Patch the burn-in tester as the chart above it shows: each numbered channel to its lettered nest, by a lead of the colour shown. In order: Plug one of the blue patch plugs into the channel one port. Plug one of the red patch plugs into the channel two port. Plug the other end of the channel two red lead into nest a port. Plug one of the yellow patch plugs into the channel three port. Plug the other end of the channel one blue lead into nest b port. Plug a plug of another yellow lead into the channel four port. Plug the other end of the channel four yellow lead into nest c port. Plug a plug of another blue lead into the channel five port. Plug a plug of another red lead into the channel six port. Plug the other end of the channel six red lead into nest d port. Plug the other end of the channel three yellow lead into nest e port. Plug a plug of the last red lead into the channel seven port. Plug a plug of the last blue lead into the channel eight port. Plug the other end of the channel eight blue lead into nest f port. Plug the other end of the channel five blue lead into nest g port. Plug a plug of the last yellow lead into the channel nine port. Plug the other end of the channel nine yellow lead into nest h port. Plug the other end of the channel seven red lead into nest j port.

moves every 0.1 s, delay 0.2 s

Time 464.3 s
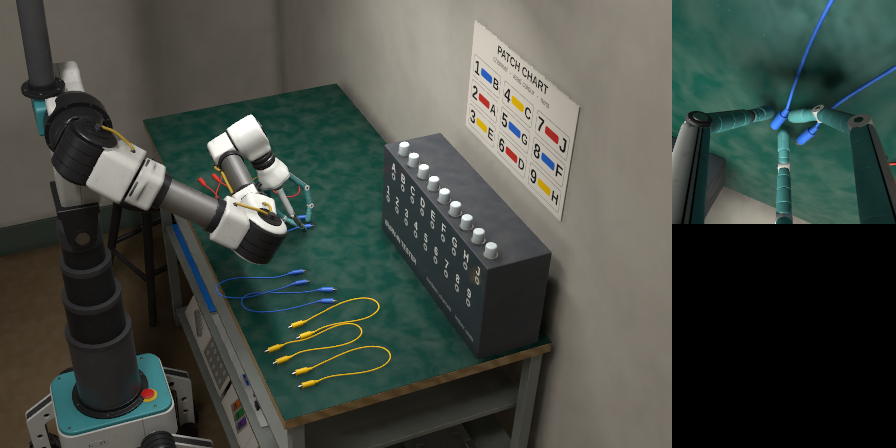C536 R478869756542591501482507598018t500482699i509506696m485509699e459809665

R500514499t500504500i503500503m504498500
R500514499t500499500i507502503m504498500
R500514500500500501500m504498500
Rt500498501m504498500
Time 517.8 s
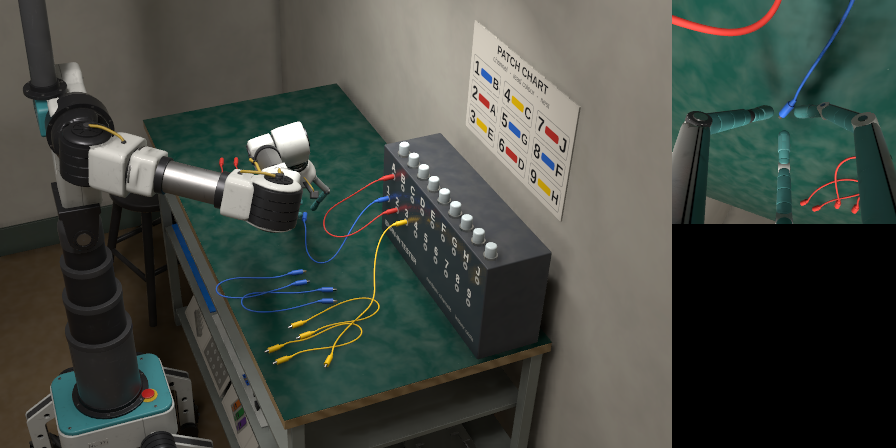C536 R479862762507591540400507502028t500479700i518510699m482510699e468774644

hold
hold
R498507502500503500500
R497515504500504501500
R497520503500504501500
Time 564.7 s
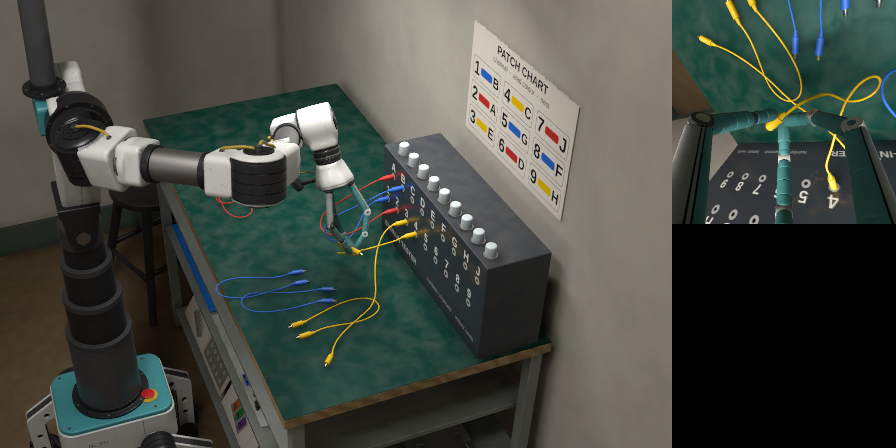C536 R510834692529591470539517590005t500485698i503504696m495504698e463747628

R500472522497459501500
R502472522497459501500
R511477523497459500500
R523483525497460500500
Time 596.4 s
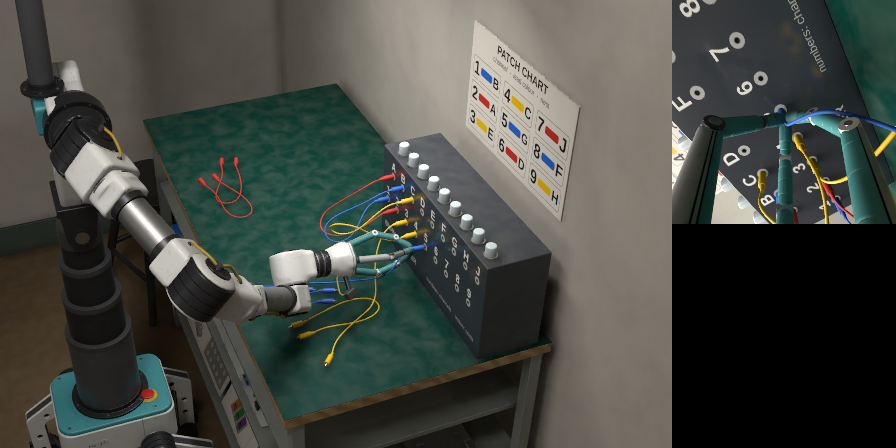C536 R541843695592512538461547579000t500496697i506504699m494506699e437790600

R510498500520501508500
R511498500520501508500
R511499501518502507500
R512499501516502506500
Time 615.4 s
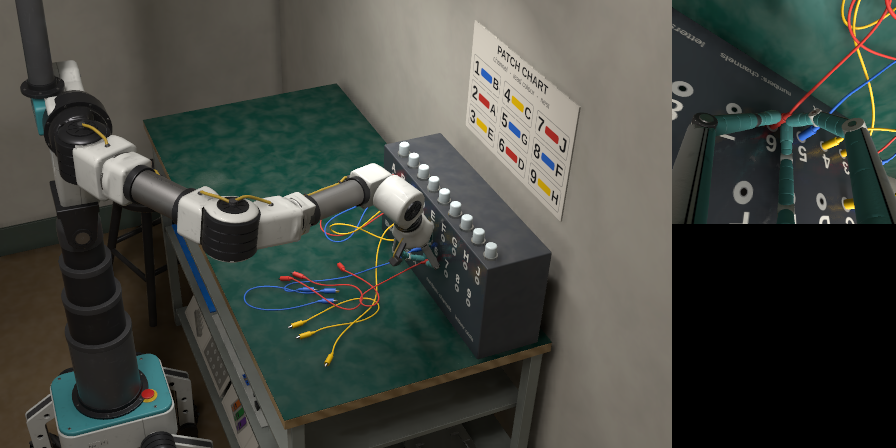C536 R550841685525586545447474581004t500489697i504507697m496506698e452762608

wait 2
R500496503t500520493i477484488m523483486
R497496501t500508497i490493496m510493495
Rt500499500i500500501m500501500
Ri501501500m499501500
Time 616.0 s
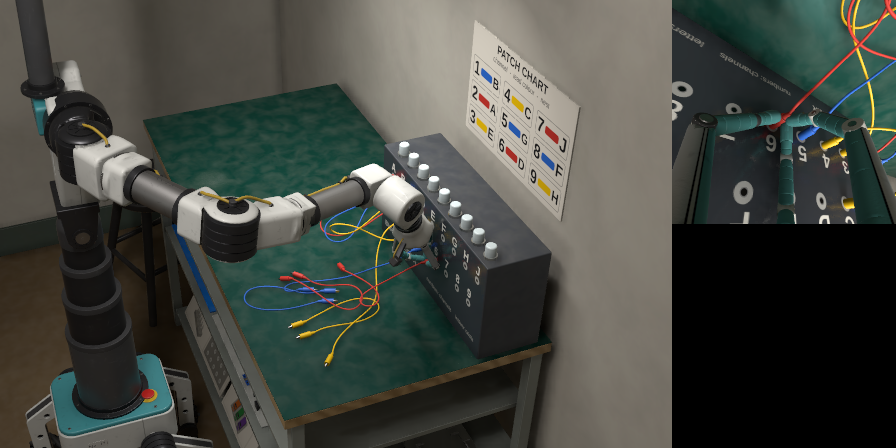C536 R550841685526586545447473580005t500489697i504507697m496506698e451762608

R497497502t500499500i501501500m499501500
Rt500499499i502501499m499501499
Rt500496500i504502500m496502500
Rt500492501i508503501m490504500
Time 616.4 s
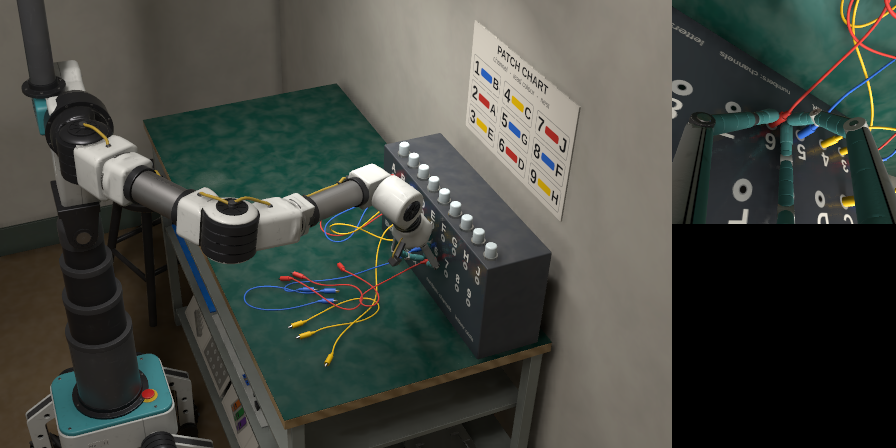C536 R549841685526585545447473580010t500485697i507508697m494507698e451761607

Rt500490502i509502502m490503501
R498497499t500495502
R495490498t500501501i504500501m496500501
R490482497500499500500t500504500m496500501
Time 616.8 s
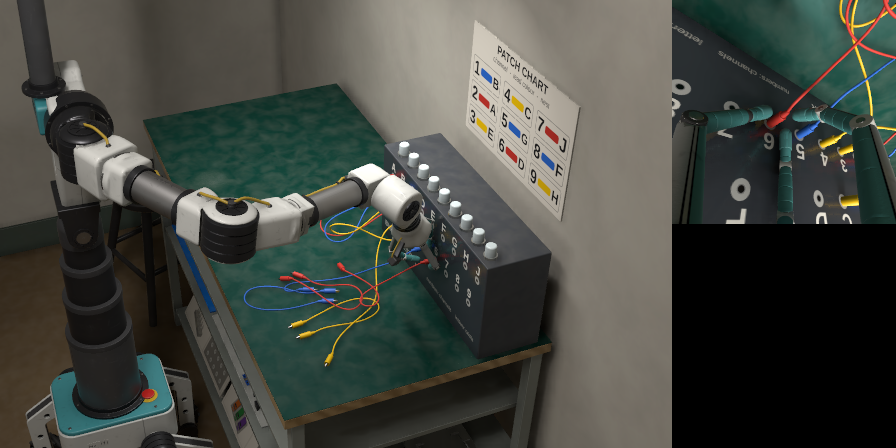C536 R549841685526585545447473580028t500476699i516510699m486511699e451761607

R476476492499497500500t500503500m496500501
R460474488498494500500m499500500e477490474
R445478489497488499500
R435485496496481498500
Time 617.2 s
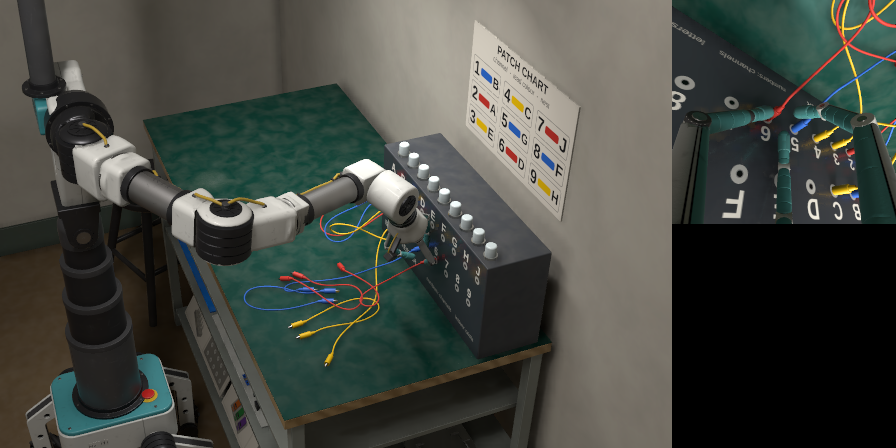C536 R544835683525586545445474579028t500480699i517510699m481510700e447760602

R431496508495475497500
R431506518494471496500
R432512525494468495500
R432515528494467494500
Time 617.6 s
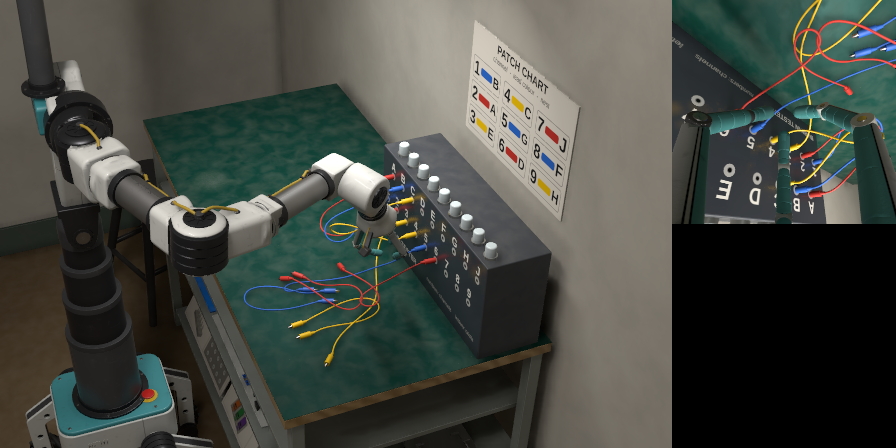C536 R523833683518587546427480566028t500480699i517510699m482510700e438759593

R433516529494466494500
R432516530495466494500
R433517530496466493500e498501498
R435518530497466492500
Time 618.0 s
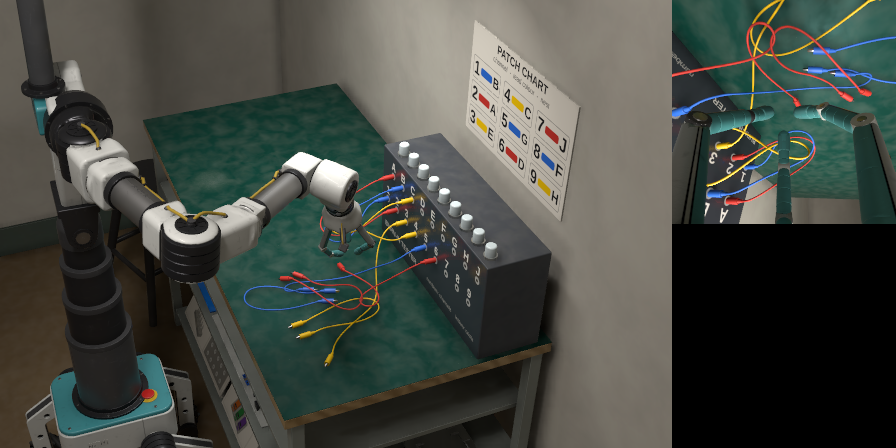C536 R501838692507589544407489536028t500480699i517510699m482510700e436760592

R448525529497464491500
R467533529498463491500
R497541527499465492500
R523545525500468493500
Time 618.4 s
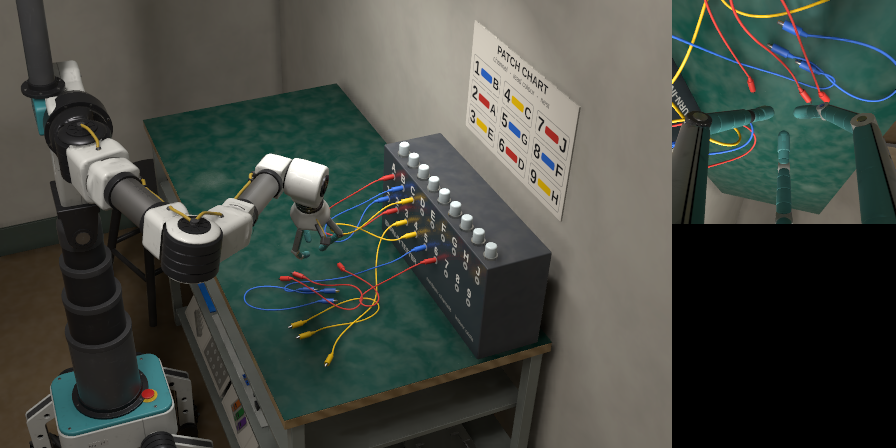C536 R484846701499591542400499499028t500480699i517510699m482510700e438761593

R541540524500476494500
R548531522500484495500e535509541
R544519520
R536510515500496498500
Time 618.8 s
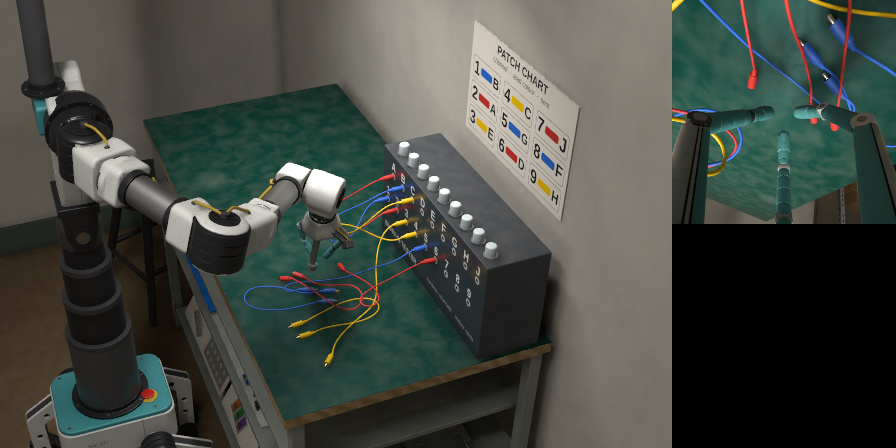C536 R493859708492591541405505469028t500480699i517510699m482510700e450765606

R522504510
R511501505
hold
hold
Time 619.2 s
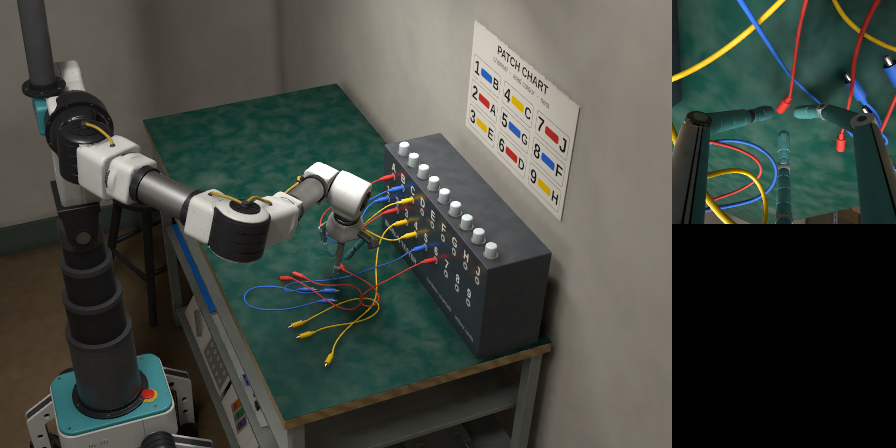C536 R502862712492591540406507466028t500480699i517510699m482510700e455766613

hold
hold
R499504498500499500500
R499510495500498500500
R499515495
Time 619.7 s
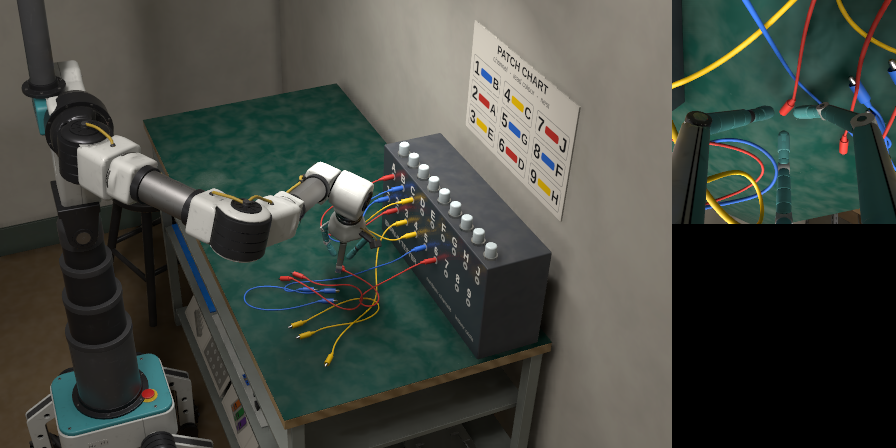C536 R503862712492591540406507466028t500480699i517510699m482510700e455766613

R499516497
R499513499
R499509500
hold
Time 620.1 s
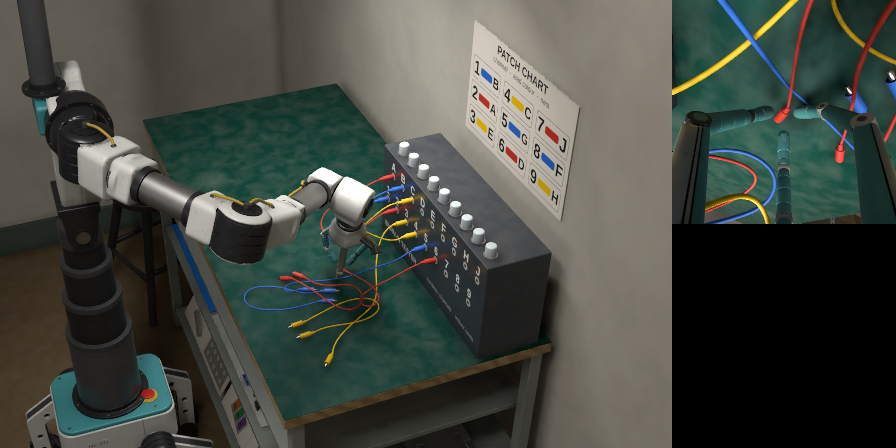C536 R503867711491591540407507464028t500480699i517510699m482510700e455768614

R498503501i503500501
hold
Ri505501502
hold
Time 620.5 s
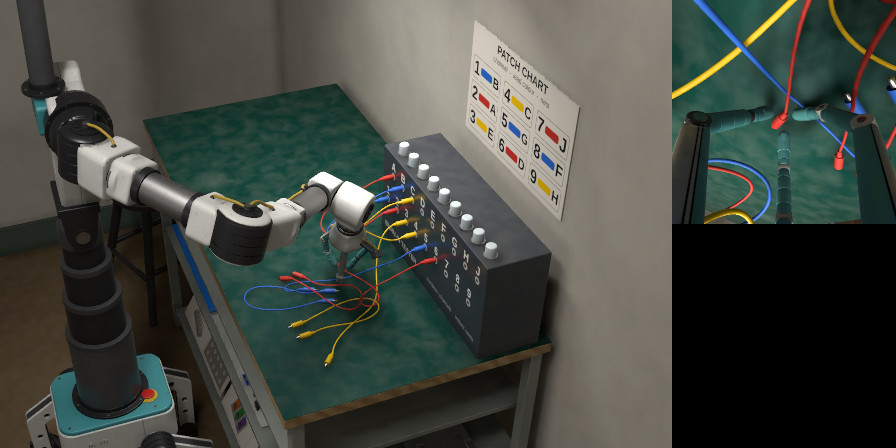C536 R503868711491591540407507464026t500480699i514510698m482510700e455769614

Ri507501503
hold
Rt500502500i503500503m503499500
Rt500504500i500498502m504498500
R498502502t500504500i499498501m504498500
Rt500504500i498498501m504497500
Rt500504500i498498501m504497500
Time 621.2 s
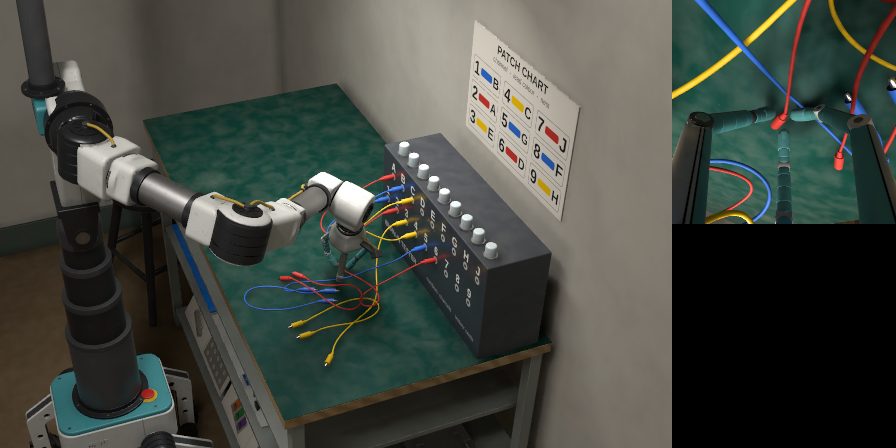C536 R503868711491591540407507464018t500483699i511507698m486508699e455769614

Rt500504500m504497500
Rt500501500i502500501m505498500
Rt500504499i497497499m506497498
Rt500512495i487492494m515491493
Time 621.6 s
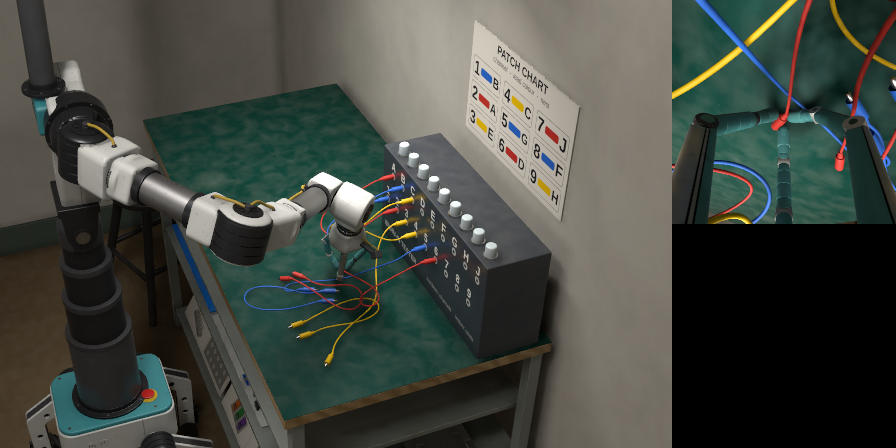C536 R503868711491591540407507464012t500486700i509506699m489507700e455769614

Rt500519492i478487489m522486488
Rt500517493i481488491m517487491
Rt500513495i487489494m510489495
hold
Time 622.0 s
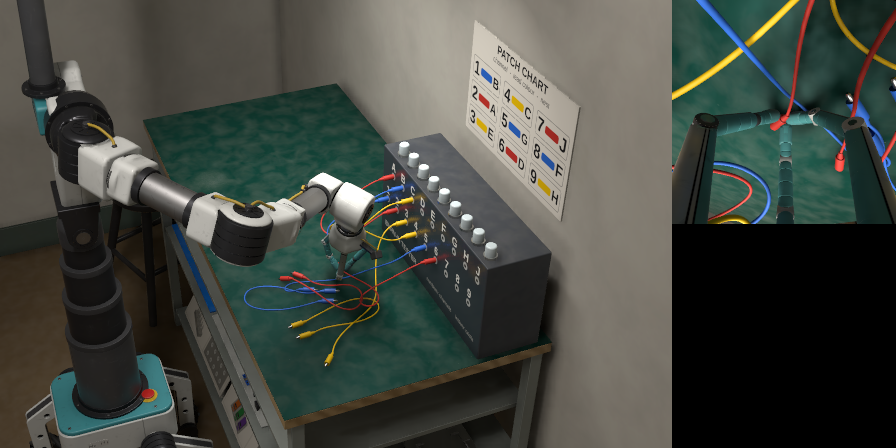C536 R503869711491591540407507464006t500488698i505506697m494506698e455769614

Ri488489494m510489495
Rm510489495
hold
Ri489489494
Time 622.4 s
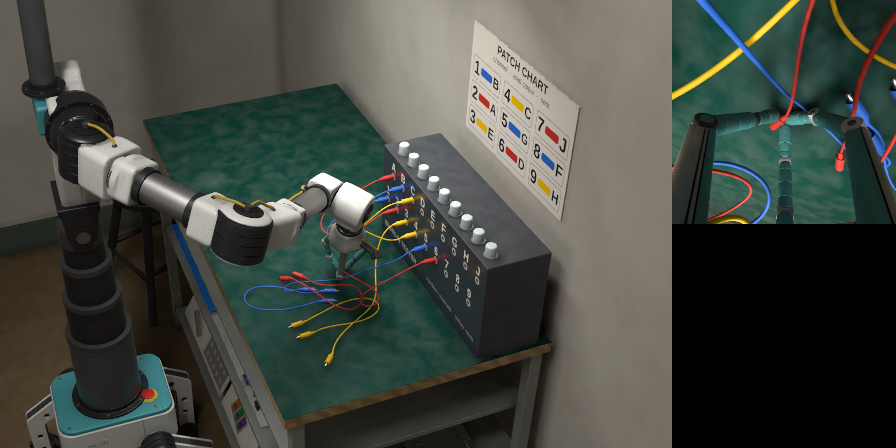C536 R503869711491591540407507464006t500487698i505505697m493505698e455769614

hold
Ri489488494m509488495
hold
hold
R499497501t500508498i495494498m505494498
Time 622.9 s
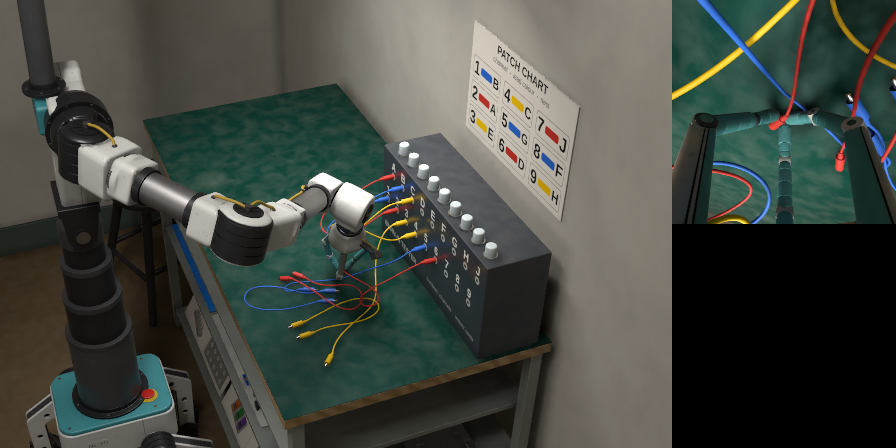C536 R503869711491591540407507464006t500487698i505505697m493505698e455769614

Rt500501500i501500500m500501500
R498497501t500499500i501501500
Rt500499500i501501500m499501500
Rt500498500i502501500m498501500
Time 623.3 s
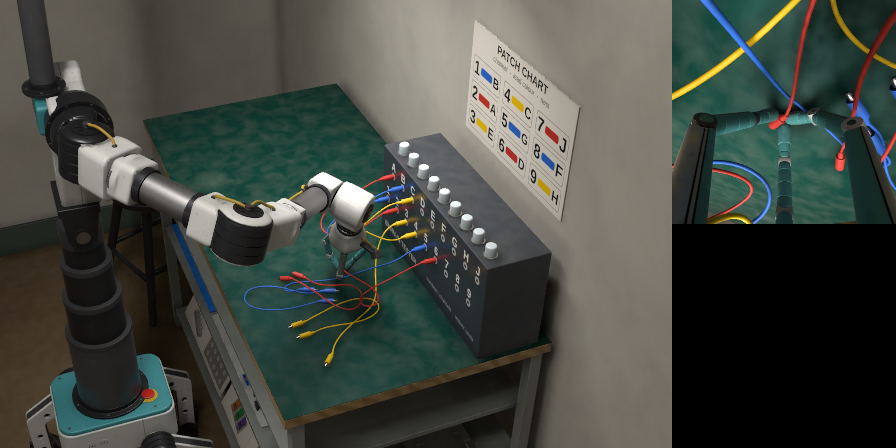C536 R503868711491591540407507464009t500485699i507506698m492506698e455769614

Rt500498500m497501500
Rt500494500i508504501m493503501
Rt500496500i508503501m493503501
Ri507503501m494503501
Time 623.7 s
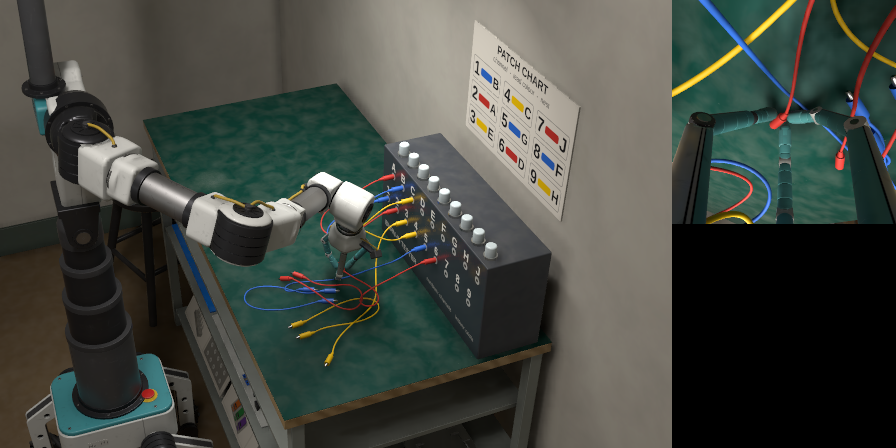C536 R503868711491591540407507464016t500482699i510507698m489508698e455769614

Ri507502501m497501500
R499499500i507502502
R499498500i508502502m499500500
R499496500i508503502
R499494500i509503502
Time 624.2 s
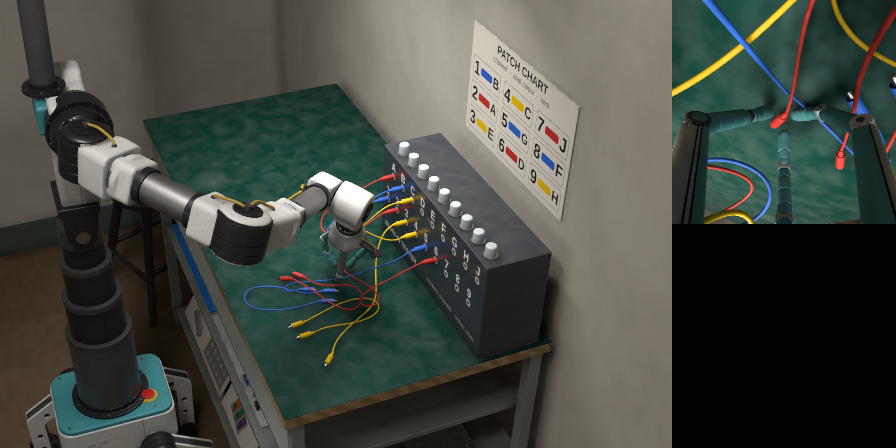C536 R503868711491591540407507464025t500480699i514509698m483510699e455769614

Ri508503502
Ri506502502
hold
Ri502501501
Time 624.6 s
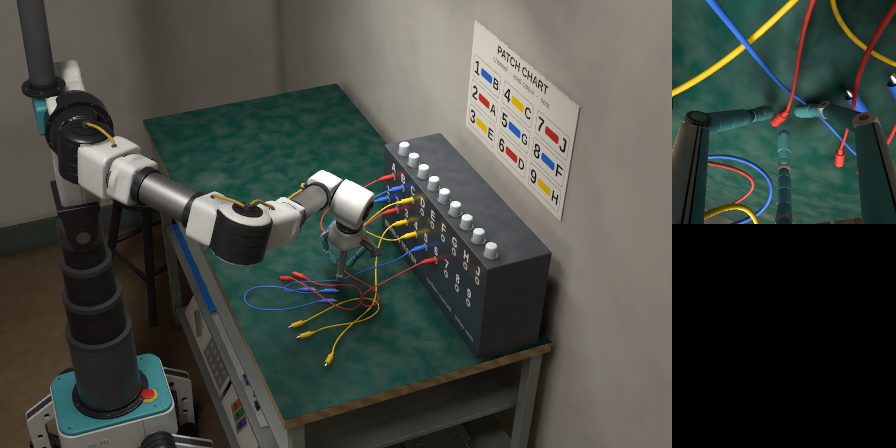C536 R503867711491591540407507464030t500480699i520511700m483510699e455769614

Ri501501501
Ri500501501
R498499501500501500500
R497499501500505500500i499500500
R497500501500507499500
R497502501500507499500i499500500
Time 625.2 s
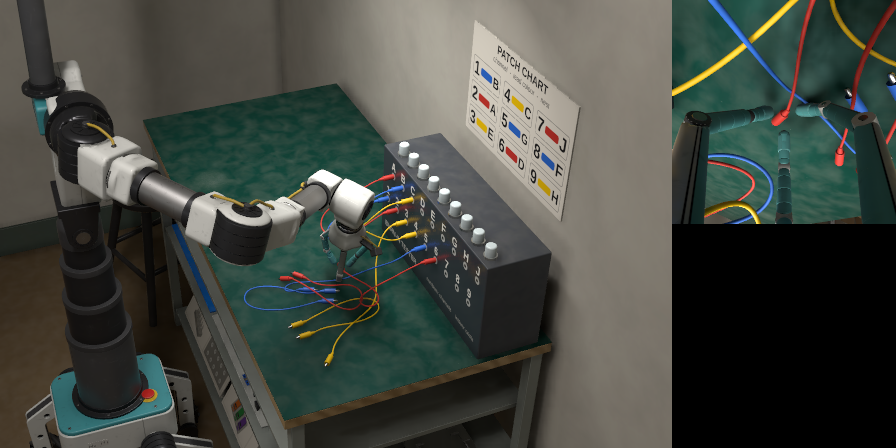C536 R503867711492591540406507466029t500480699i520511701m483510699e455768613

R498505501i499500500
R498506501
R498507501
Ri502501501
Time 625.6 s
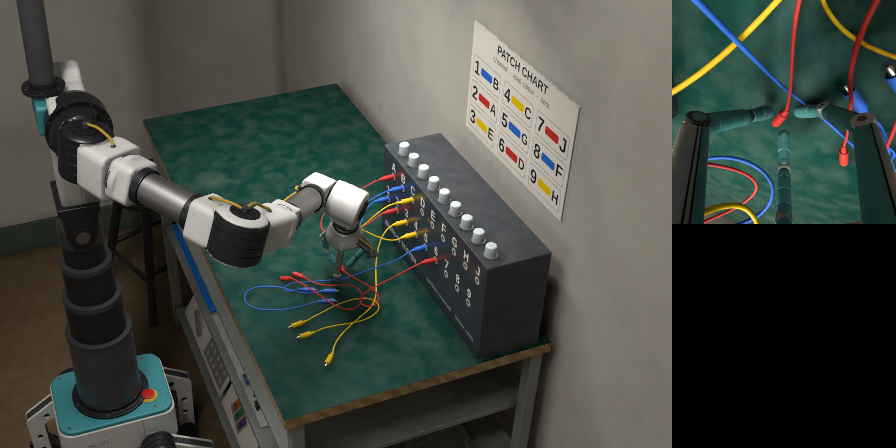C536 R503868711495591541405508471027t500480699i516510699m483510699e454769612

hold
Ri506503502
Ri508503503
Ri509504503
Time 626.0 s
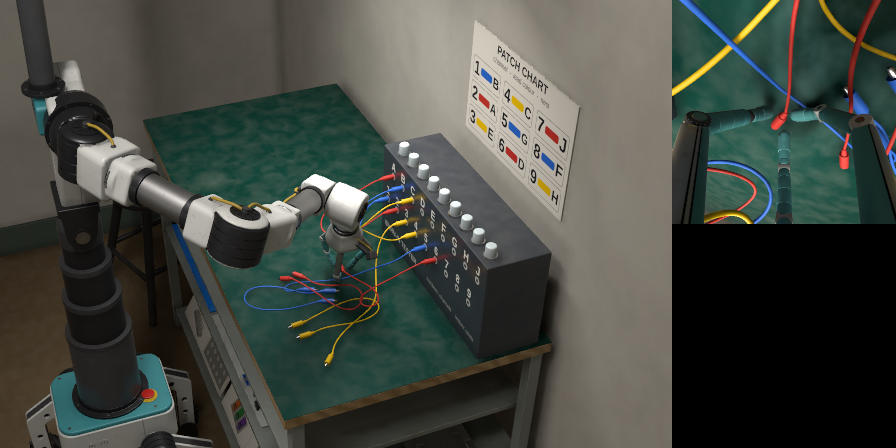C536 R503868711495591541404508471024t500480699i513509698m483510699e454769612

Ri510504504
Rt500502500i504501503m502499500
Rt500504500i501499502m503498500
Ri500499502
Rt500504501i499498502m503498501
Rt500504501i500499502m503498501
Rt500504500i499498501m504498500
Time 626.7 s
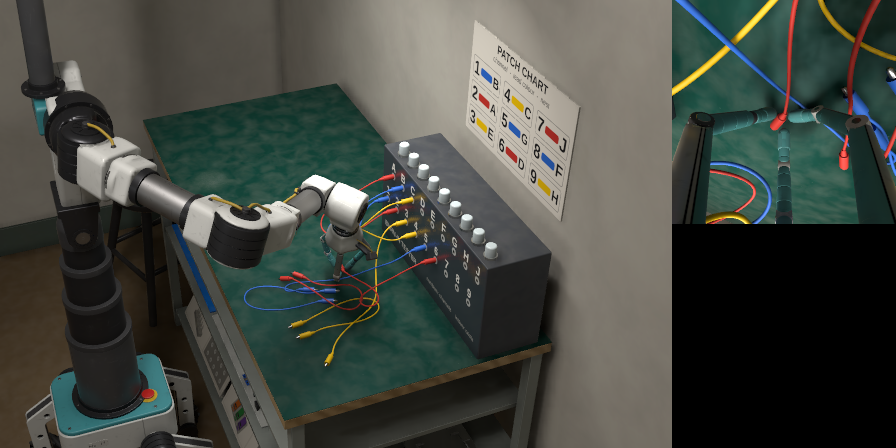C536 R502869711495591541404508471016t500484699i509506698m486508699e454769612

Rt500501499i503501501m505497499
Rm505497499
Rt500503499i501499501m502498499
Rt500512497i491494497m510494496
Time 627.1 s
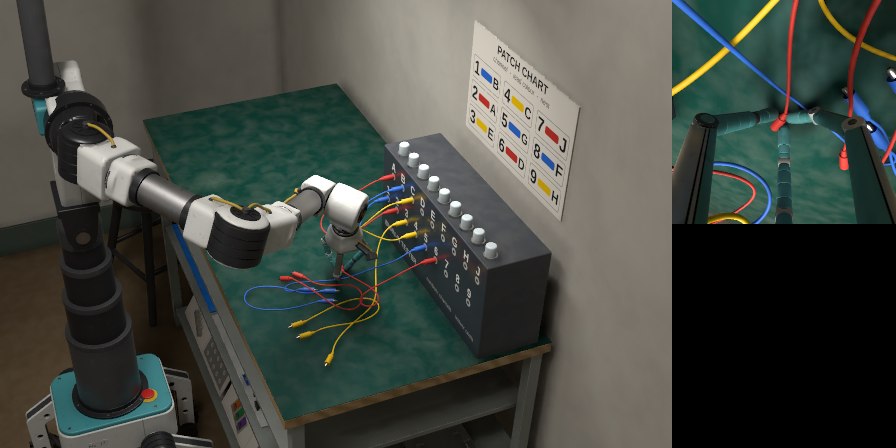C536 R502869711495591541404508471011t500485699i507505698m490506700e454769612

Rt500519493i482488492m519489491
Rt500522491i477485488m524485488
Rt500518493i483486491m516487492
Rt500514496i487488494m511489495
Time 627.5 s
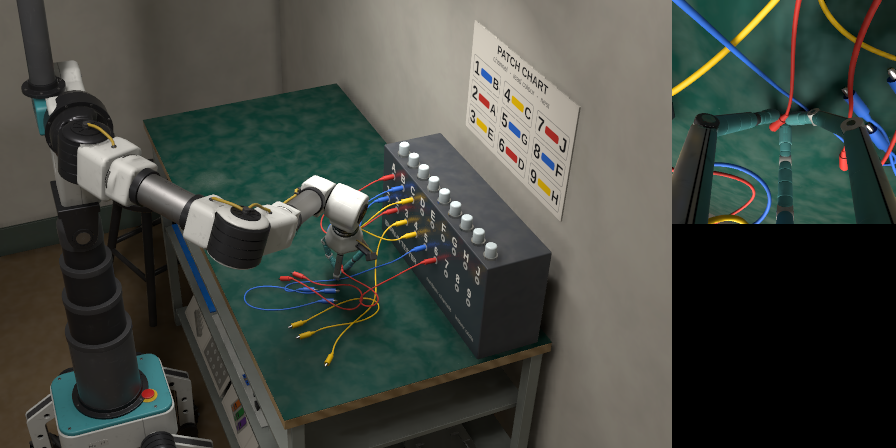C536 R502869711495591541404507471006t500488699i505505698m494506698e454770612

hold
Rt500514495i488487493
hold
hold
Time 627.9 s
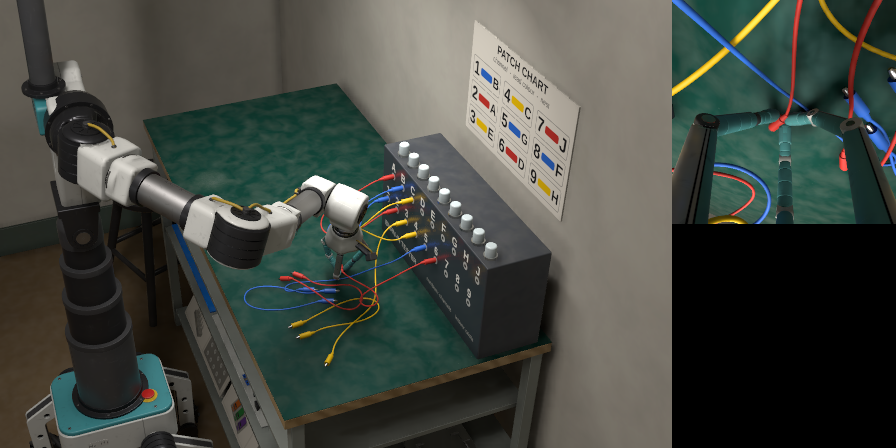C536 R502869711495591541404507471006t500487699i504505698m493505698e454770612

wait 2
R499489501500501500500
R498478499500503500500i489487494m510489495e497490494
R496462493501510499500e487484480
R492453483502518497500e475482466
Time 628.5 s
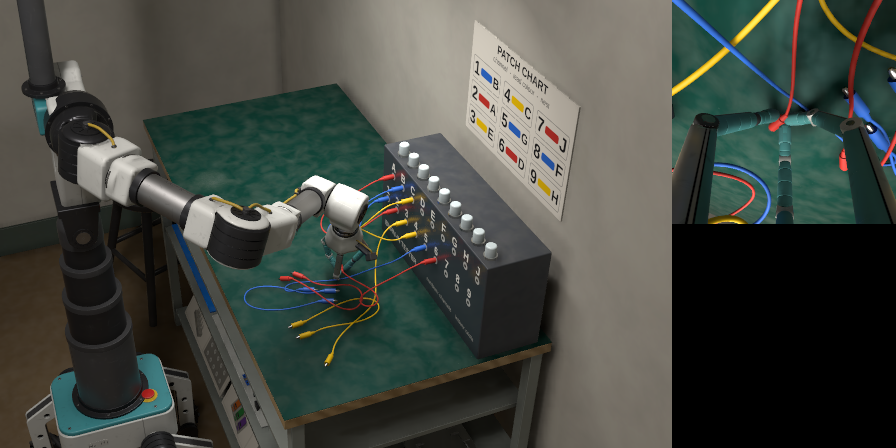C536 R502867711495591541404507472006t500487699i504505698m493505698e454769612

R487455469503527496500i487491494m515490493
R484461459504533495500
R488463459504537494500
R496461467503539493500
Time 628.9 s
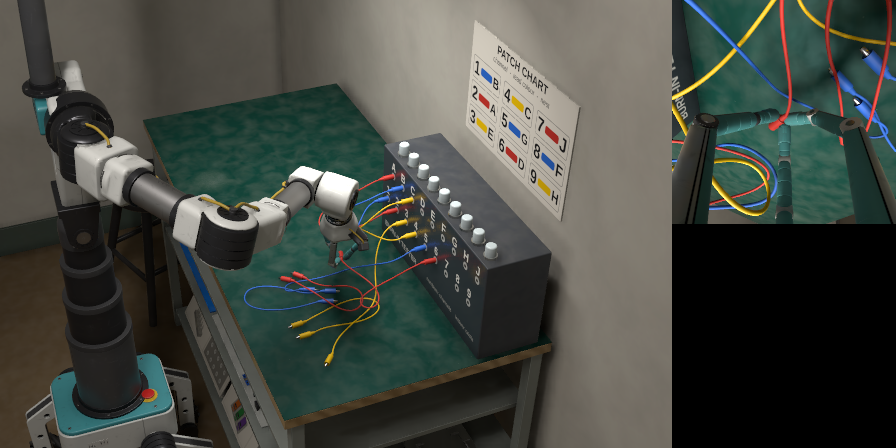C536 R501855705506590542401511492006t500487699i504505698m493505698e444764599

R507455480502540493500
R517449491502541493500
R524445499501541493500
R529444504501541492500
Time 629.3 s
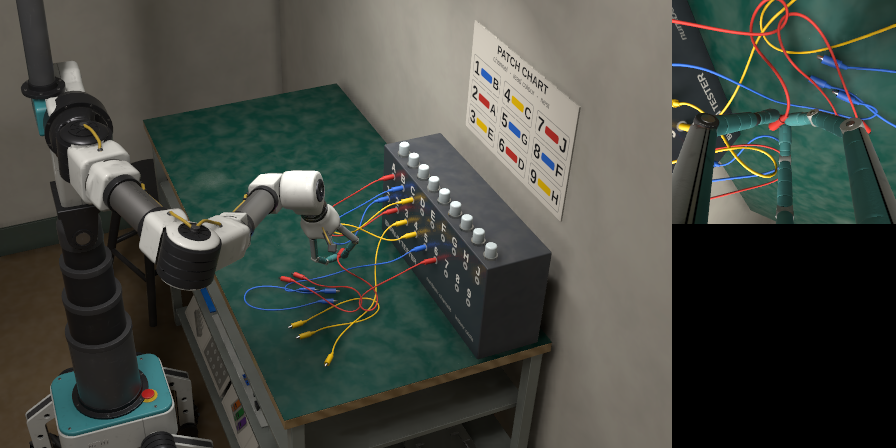C536 R502843694530588537407517533006t500487699i504505698m493506698e434763590

R536449509499539492500e533491528
R544458514499537493500e543490541
R553473519499529494500
R556489522499521496500
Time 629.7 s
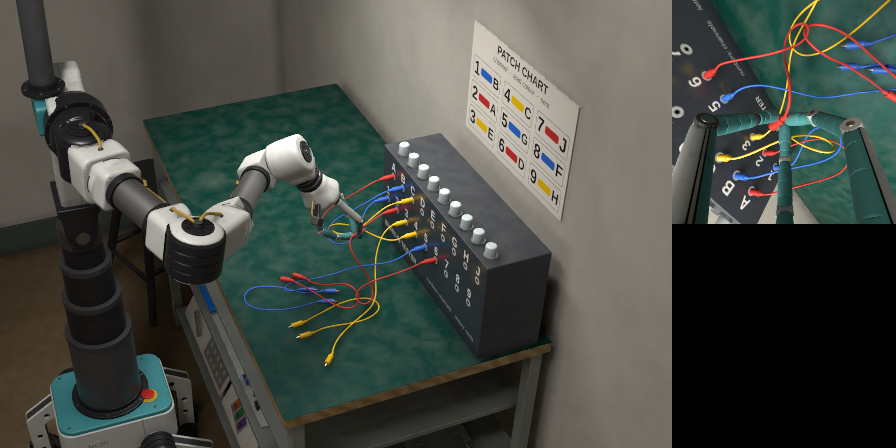C536 R513826694549585520431524569006t500487699i504505698m493506698e443760598

R550498520499512498500
R539501516
R524500510
hold
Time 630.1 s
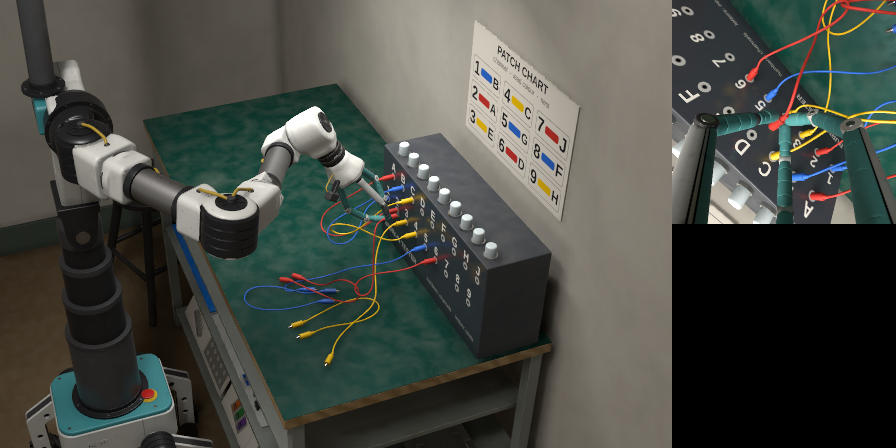C536 R531822699556583507449527582006t500487699i504505698m493506698e454760611

R503499503500500499500
hold
R499499501
hold
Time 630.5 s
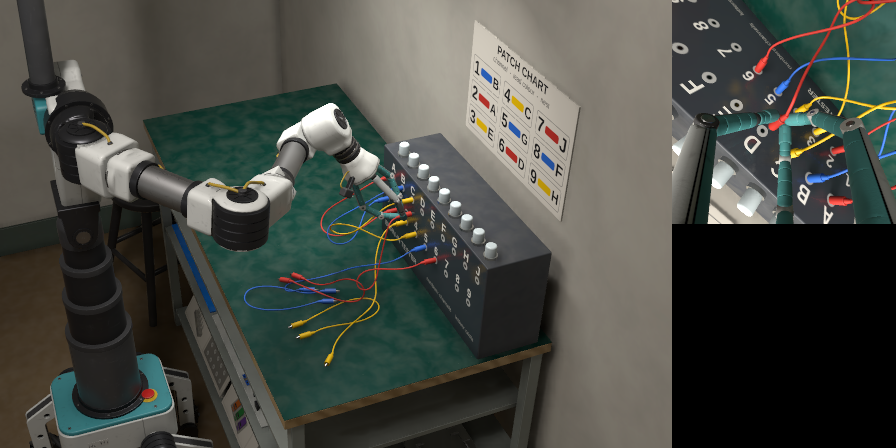C536 R535822701556583507450527583006t500487699i504505698m493506698e456760613

hold
hold
Rt500515495i487489494m515490493
R500498501501501500500t500519493i482487491m520487490
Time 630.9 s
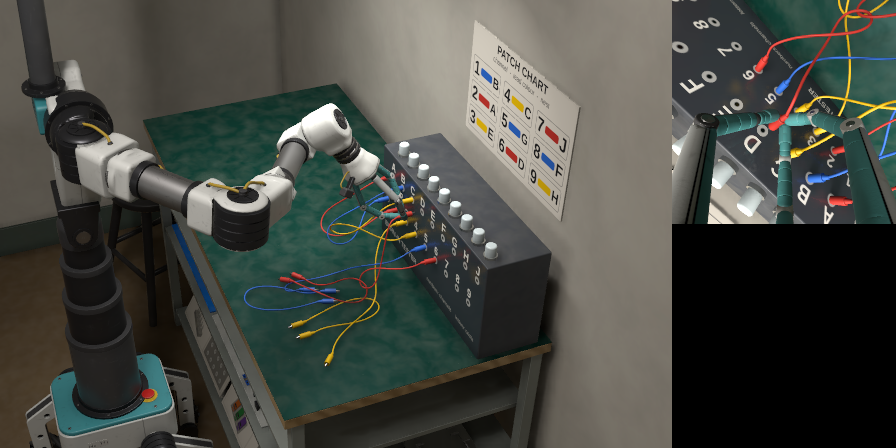C536 R536823701556582507450527583006t500487699i504505698m493506698e456760613

R502498502502503500500i482486490
R505498502502504500500
R506498503502504500500t500519493
R506498503502504500500
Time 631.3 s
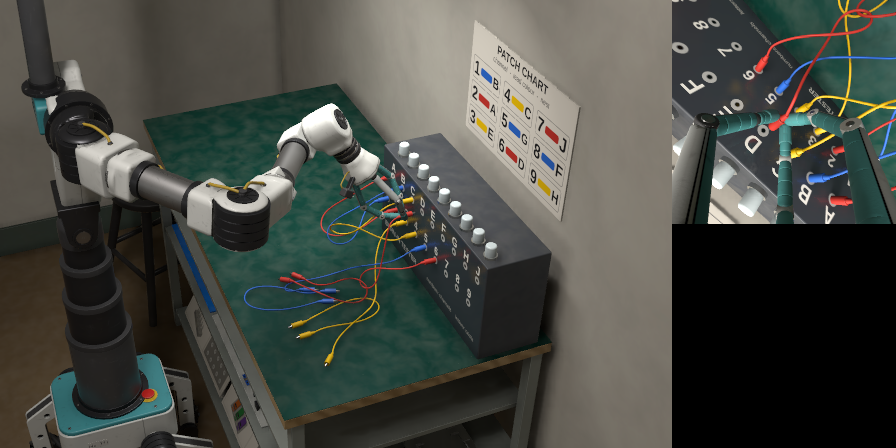C536 R536822701556582507452526584005t500488699i504505698m494506698e456760614

R506498503502503500500
R506498503
R505498503502501501500
R505498502504500501500
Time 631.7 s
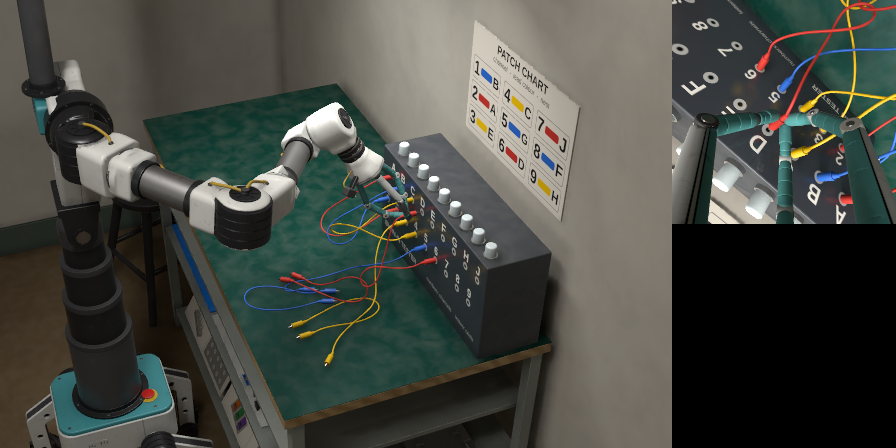C536 R539822702556582506455524586005t500488699i504505698m494506698e457761615

R504498501506500502500
R504497500508500503500
R504498500510500503500t500522491i478484488m521484488
R505498501511500504500t500525490i474483486m524482487
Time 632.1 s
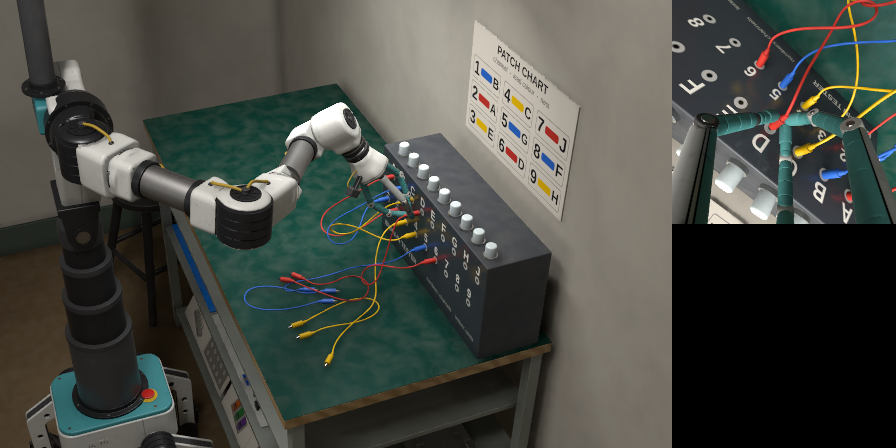C536 R540822702555583509455520587005t500488699i504505698m495506698e456761615

R505497500511500504500t500527488i471481483m526480484
R505497500511500504500
R505497500510500503500m526480485e493498490
R505497500511500503500i472480484
